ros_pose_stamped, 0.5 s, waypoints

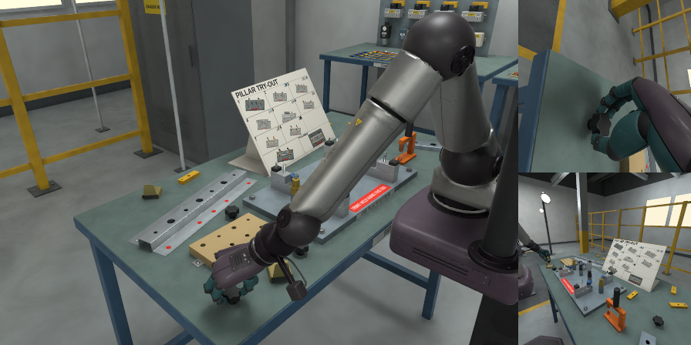R 309 470 6, 37 -21 -91, 50 87 0, 29, tips 14 23 124, 23 66 125, 5 68 125, -10 43 56, -22 42 51. Base. Camera -188 854 591, 65 -62 -45, -70 -71 -4
pose: {position: {x: 0.3092, y: 0.4705, z: 0.0063}, orientation: {x: 0.253, y: 0.943, z: -0.055, w: 0.210}}
gripper: {position: 0.0292}
thumb: {thumb_x: 0.0138, thumb_y: 0.0232, thumb_z: 0.1237}
index: {index_x: 0.0234, index_y: 0.0665, index_z: 0.1249}
middle: {middle_x: 0.0055, middle_y: 0.0682, middle_z: 0.1250}
ring: {ring_x: -0.0099, ring_y: 0.0427, ring_z: 0.0556}
little: {little_x: -0.0218, little_y: 0.0422, little_z: 0.0508}
base: {forward: 0.0000, left: 0.0000, turn_left: 0.000}

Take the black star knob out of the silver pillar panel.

pose: {position: {x: 0.3090, y: 0.4698, z: 0.0068}, orientation: {x: 0.252, y: 0.943, z: -0.056, w: 0.209}}
gripper: {position: 0.0367}
thumb: {thumb_x: 0.0138, thumb_y: 0.0183, thumb_z: 0.1238}
index: {index_x: 0.0236, index_y: 0.0709, index_z: 0.1249}
middle: {middle_x: 0.0055, middle_y: 0.0729, middle_z: 0.1251}
ring: {ring_x: -0.0100, ring_y: 0.0425, ring_z: 0.0558}
little: {little_x: -0.0211, little_y: 0.0413, little_z: 0.0516}
base: {forward: -0.0001, left: 0.0001, turn_left: 0.000}
